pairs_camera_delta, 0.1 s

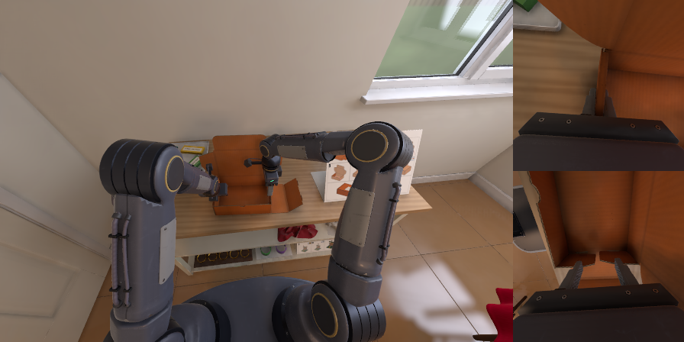R 53 69 747, 0 69 73, -9 -72 68, 60. L -179 106 799, -2 27 96, 100 -5 4, 9. Base. Head -8 47. Camera 676, 0 -69 -73

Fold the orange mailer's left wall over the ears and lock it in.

R: position x=+20 y=-9 z=-15 rotation rx=-0.6 ry=+5.1 rz=+5.5 grip=-40 | L: position x=-3 y=+3 z=+6 rotation rx=+0.4 ry=-0.7 rz=+0.0 grip=-9 | base forward=+0 left=+0 turn_left=+0.0
